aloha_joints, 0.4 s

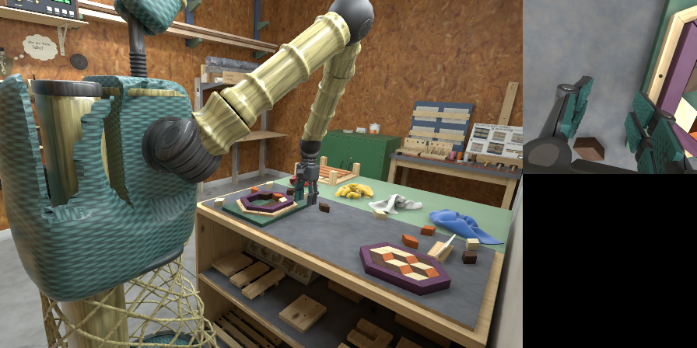R joints 138 23 22 121 -59 -38 57, 624 -187 97, 0 -1 -100, 5 100 -1, 54. Torso joints 595. Base. Camera -304 -841 508, 69 68 -27, 71 -70 4
[2.405, 0.409, 0.375, 2.111, -1.023, -0.662, 0.991, 0.48, 0.595, 0.000, 0.000, 0.000]

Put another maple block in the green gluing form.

[2.402, 0.549, 0.283, 1.969, -0.983, -0.744, 0.875, 0.48, 0.595, 0.000, 0.000, 0.000]
